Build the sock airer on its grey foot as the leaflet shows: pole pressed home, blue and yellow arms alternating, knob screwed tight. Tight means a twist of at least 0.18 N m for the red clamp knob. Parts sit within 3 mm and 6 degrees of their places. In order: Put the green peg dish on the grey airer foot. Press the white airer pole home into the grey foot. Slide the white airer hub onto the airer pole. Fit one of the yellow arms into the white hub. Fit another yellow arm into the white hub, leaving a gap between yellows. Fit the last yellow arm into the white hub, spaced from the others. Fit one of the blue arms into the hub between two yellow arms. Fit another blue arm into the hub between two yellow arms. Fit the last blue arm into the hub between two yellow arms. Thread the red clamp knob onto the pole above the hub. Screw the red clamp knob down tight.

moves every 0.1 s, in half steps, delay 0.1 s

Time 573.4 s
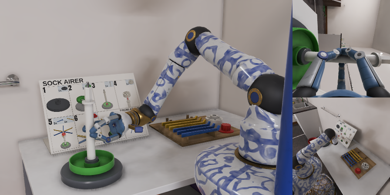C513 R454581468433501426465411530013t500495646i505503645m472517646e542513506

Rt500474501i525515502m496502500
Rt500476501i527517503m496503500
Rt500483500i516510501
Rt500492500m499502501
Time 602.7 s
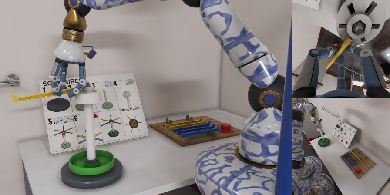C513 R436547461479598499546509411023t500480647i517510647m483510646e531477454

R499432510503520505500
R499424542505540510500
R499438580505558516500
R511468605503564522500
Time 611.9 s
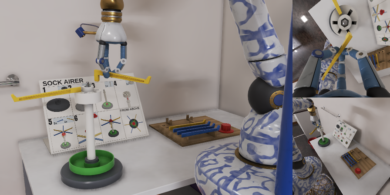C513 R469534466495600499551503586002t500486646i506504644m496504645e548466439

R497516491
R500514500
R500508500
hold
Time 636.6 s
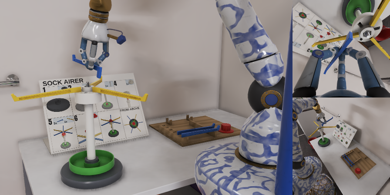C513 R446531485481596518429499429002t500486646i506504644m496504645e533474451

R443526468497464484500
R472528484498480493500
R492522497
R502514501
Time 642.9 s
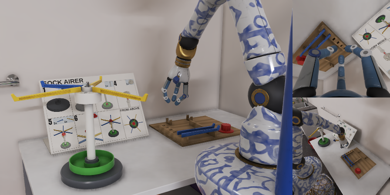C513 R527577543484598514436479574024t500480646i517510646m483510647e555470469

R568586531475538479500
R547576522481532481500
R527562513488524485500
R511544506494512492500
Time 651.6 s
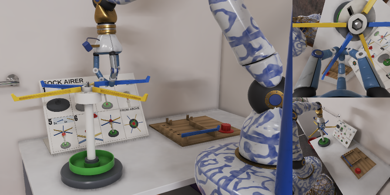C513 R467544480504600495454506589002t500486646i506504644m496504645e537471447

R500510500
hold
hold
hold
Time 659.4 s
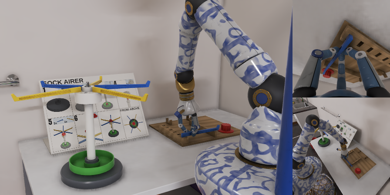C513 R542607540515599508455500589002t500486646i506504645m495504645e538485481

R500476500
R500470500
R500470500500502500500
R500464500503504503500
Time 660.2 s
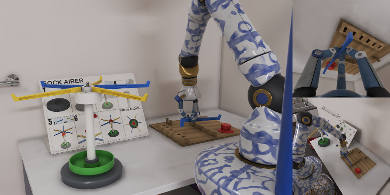C513 R541590539506599511464492593002t500486646i506504645m495504645e546476473

R470382465508534534500
R460382457504538533500
R449388449500538532500
R441394442496538530500
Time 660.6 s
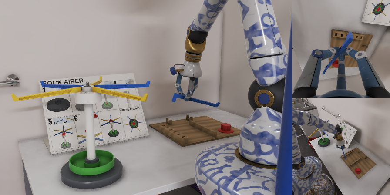C513 R533564531486597518493481598002t500486646i506504645m495504645e562464455

R434400438493540527500
R429410434489542521500
R423416428484542518500
R418422424480542515500
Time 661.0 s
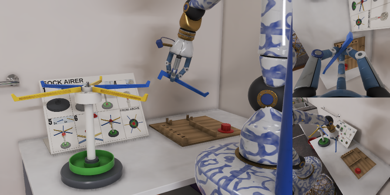C513 R519544517474595519526488596002t500486646i506504645m495504645e577461441

R415430421478544514500
R410442417478544514500
R407450414477544511500
R405458413474546508500
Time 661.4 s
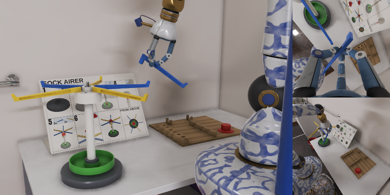C513 R501529499470594514556505583002t500486646i506504645m495504645e580461437

R401468412473548506500
R401480410471548499500
R400488409468550494500
R399502411466552489500
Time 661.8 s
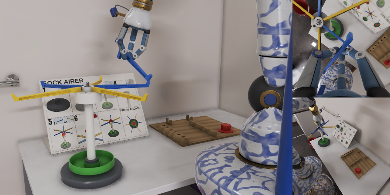C513 R480523479474596505581519555002t500486646i506504645m495504645e572461439

R401514412465552484500
R406528416469550479500
R415540425472548478500e389540509
R434546444477540480500
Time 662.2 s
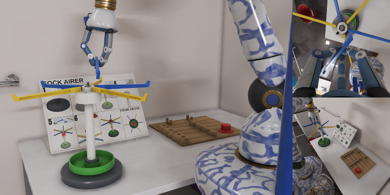C513 R460527460488599490598514516002t500486646i506504645m495504645e550466445

R458544463482530485500
R482536484490518492500
R495524496
R500514500
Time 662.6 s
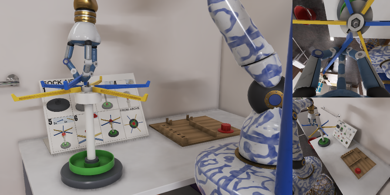C513 R452536453495598482600504495002t500486646i506504645m495504645e535472445

R500506500
R502502501
hold
hold
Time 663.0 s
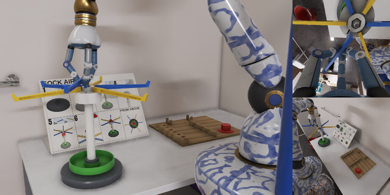C513 R453537453495598482600505496002t500486646i506504645m495504645e535472445

R500500500
hold
R500500500
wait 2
R500508500499500502500
R499514497499498502500
R499514497499498502500
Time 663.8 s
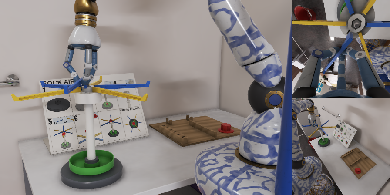C513 R452538453494598482600505496002t500486646i506504645m495504645e535472445

R501510498
R502508501
R500510500
R500514500
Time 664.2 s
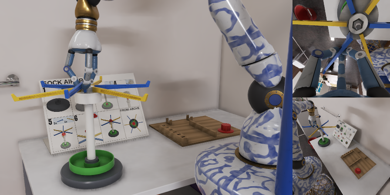C513 R452540452494598481600506497002t500486646i506504645m495504645e535472445

R500516500
R500518500
R500518500
R500514500
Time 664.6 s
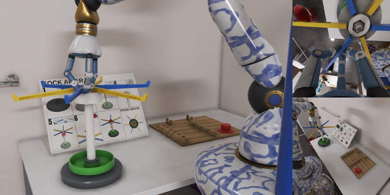C513 R452544452494598481600506496002t500486646i506504645m495504645e535472445

R502508501
R500504500
hold
hold
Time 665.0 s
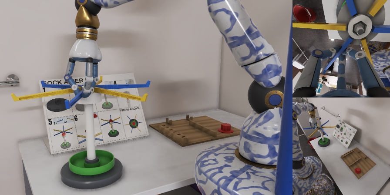C513 R452546452494598481600506496002t500486646i505504645m495504645e535473445

hold
R504500501500496500500
R506500502500492500500
hold
R502500501500498500500
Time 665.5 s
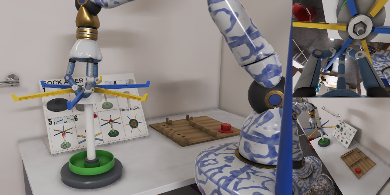C513 R453546453494598481600506499002t500486646i505504645m495504645e535472445

hold
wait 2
Rt500512494i486491491m514491490
Rt500499500i499500500m501500500
Ri501500500m499500500
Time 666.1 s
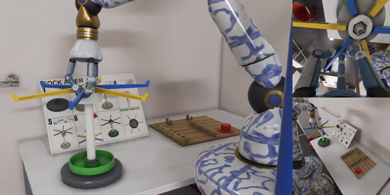C513 R453546453494598481600506500003t500486646i506504645m495504646e535472445

Rt500499500i501501500m499501500
Rt500499499i502501499m499501499
Rt500498499i502501499m498501499
Rt500494500i508504500m491504500
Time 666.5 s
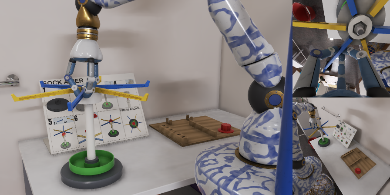C513 R453546453494598481600506500008t500483646i508506645m493506646e535472445

Rt500494500i508504501
Rt500497501m492504501
Rt500501500i504502501
Rt500503501
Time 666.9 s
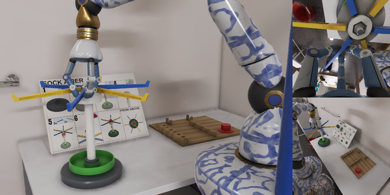C513 R453546453494598481600506500023t500477646i515510646m485509646e535472445

Rt500502500
Rm499500500
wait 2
R501462503503490503500t500494500i506503500m495503500
R508426509508480507500t500489500i511505500m490506500
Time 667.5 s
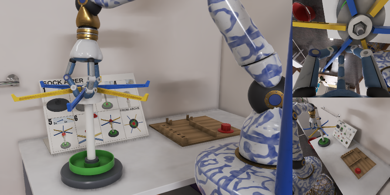C513 R453546453494598481600506500024t500480647i516510646m483510646e535472445

R527414532518462510500t500485500i514507500m487508500
R547418560527444515500
R565436583529434514500
R578460594530432510500
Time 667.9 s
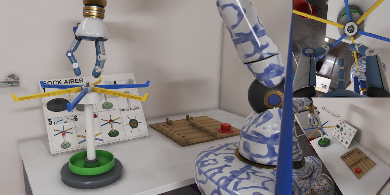C513 R458530460489599491595513529051t500466647i529516646m472517646e544468445

R586480596532434506500
R590492596532434504500
R594502597532432500500
R595512595531432496500
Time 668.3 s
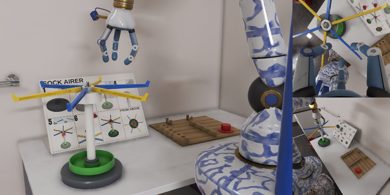C513 R475524481482598506568507573056t500464647i531518646m469518646e561462443

R594518591528432492500
R597522589525432489500
R599526590523432487500
R597530587522432486500
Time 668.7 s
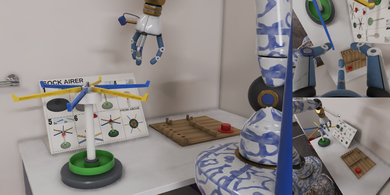C513 R496528502479596517523488597056t500464647i531518646m469518646e572461441

R597536583520432484500
R597540581520432484500
R596540579518434483500
R595542574518434483500
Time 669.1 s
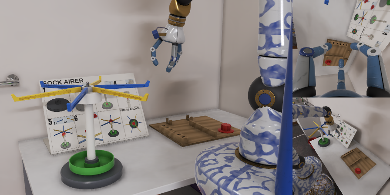C513 R516535521479596521472474592056t500464647i531518646m469518646e575461442

R592546571517436480500
R591548568515438480500
R590550566513438481500
R590554566511436480500
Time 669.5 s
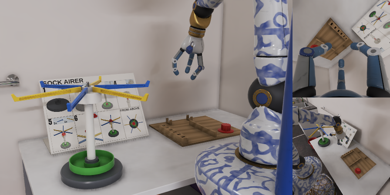C513 R537545537480595522429470564056t500464647i531518646m469518646e572461448

R592560565508434477500
R592564565506432477500
R593570563501430477500
R592574560499430477500
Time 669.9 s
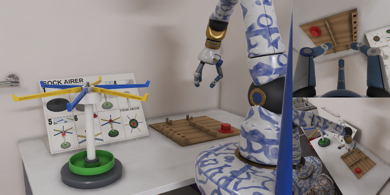C513 R557558551484597519404480521056t500464647i531518646m469518646e567466464

R588582557497428478500
R582586553492428478500
R573592546492430480500
R559596537491436482500
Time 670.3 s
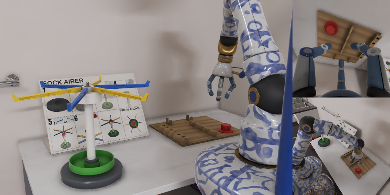C513 R576575563492599509405495469056t500464647i531518646m469518646e568477486

R537586523490446486500
R516570514492460491500e500546544
R504548506497478495500
R499528502
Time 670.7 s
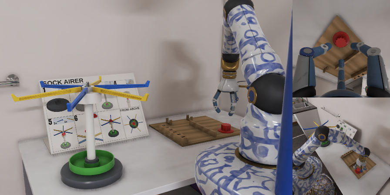C513 R586594569499600500424499434056t500464647i531518646m469518646e572490500

R500514500
R500506500500500500500
R498502499
hold
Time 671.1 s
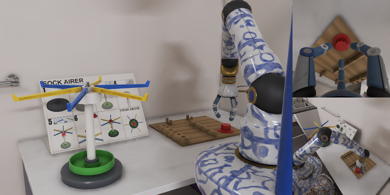C513 R586598569500600500427500432056t500464647i531518646m469518646e571492502

hold
R500500500
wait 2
R497518501
R495534503
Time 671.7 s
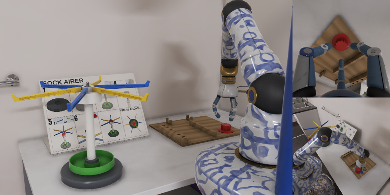C513 R586598569500600500427500432056t500464647i531518646m469518646e571492502

R495536503
R498530499
R500526500
R500524500
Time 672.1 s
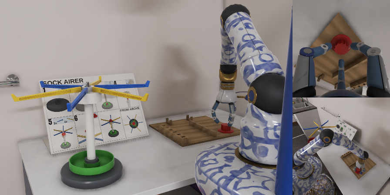C513 R585605569500600500427500432056t500464647i531518646m469518646e571495504

R500522500
R498520499
R498512499
hold
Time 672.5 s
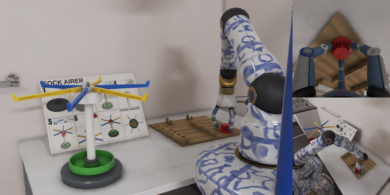C513 R585610569500600500427500432056t500464647i531518646m469518646e571498506

hold
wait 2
Rt500505500i496498500m504497500
hold
Rt500505500
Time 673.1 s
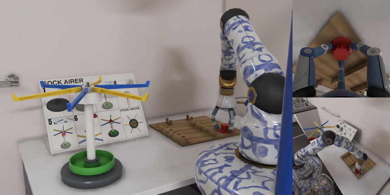C513 R585611569500600500427500432052t500466647i530517646m471517646e571498506

Rt500505500i496498500m504498500
Rt500505500i496498500m504498500
Rt500505500m504498500
Rt500505500i496498500m504498500
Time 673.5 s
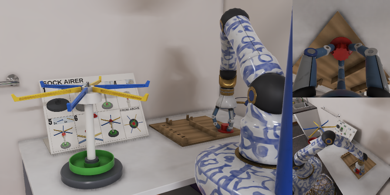C513 R585611569500600500427500432041t500472647i525514646m475514646e571498506

Rt500505500i496498500m504498500
Rt500501500i501500500m504497500
Rt500505498i494496498m506496498
Rt500515493i482489491m518489491
Rt500522489i473485485m525485484
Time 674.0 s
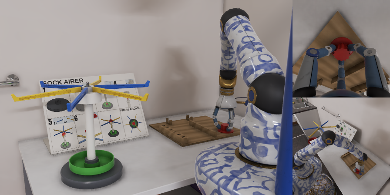C513 R585610569500600500427500432037t500475647i524514647m478513647e571498506

Rt500517492i479488489m521488488
Rt500516493m520488489
hold
Ri479488489
hold
R498482499502498501500
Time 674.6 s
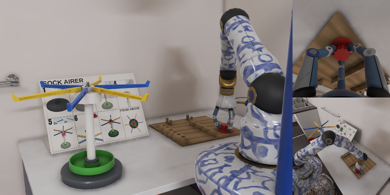C513 R585611569500600500427500432033t500477646i523513646m479512646e571498506

R496454499503494503500
R479430493509486505500
R448416487518474510500
R420414480523466512500t500517492i477487488m521488488
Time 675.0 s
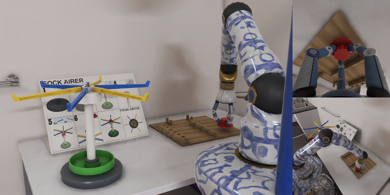C513 R583602569498600504430501428033t500477646i523513646m479512646e572491501

R406420473525462513500t500519491i474486486m524487486
R399428468526462511500t500521490i472484484m526485484
R394432463525462508500t500522489i470484482m528484483e515448423
R392436457524462504500e518456428
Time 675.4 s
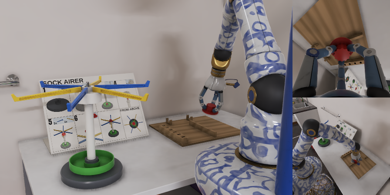C513 R563585564486597521452512413033t500477646i523513646m480512646e572476485

R394438456523462501500
R393440454520462498500
R393442449516462495500
R394444445515462492500
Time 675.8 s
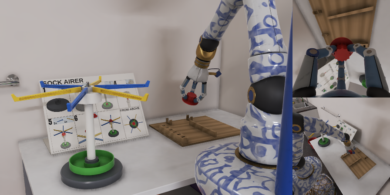C513 R537569552478592533481529406032t500478645i523513646m480512646e572466466

R396444444512462489500
R396446440510464489500
R397448436508464488500
R400450433509462486500
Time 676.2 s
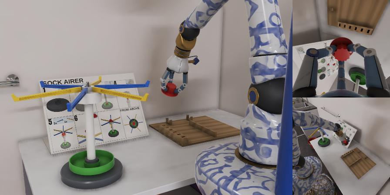C513 R517559541476590535506538408032t500478645i523513646m480512646e569464457

R401448431509462486500
R402450427507462485500
R405452424506462483500
R406454422502462482500
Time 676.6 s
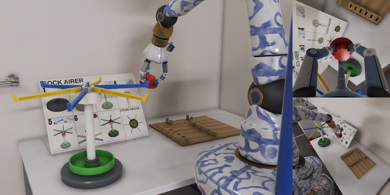C513 R496548526476591535536541416032t500478645i523513646m480512646e567463451

R407456418498462480500
R410458415494460479500
R414458410491460478500
R417462407489460477500
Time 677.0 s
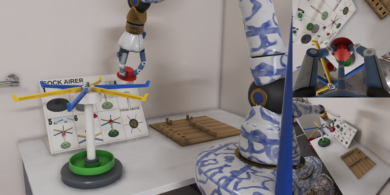C513 R476538507481594528564534431032t500478645i523513646m480512646e560464453

R419466403485458476500
R423472402482458477500
R431480403480460478500
R444492414480466483500m528485483
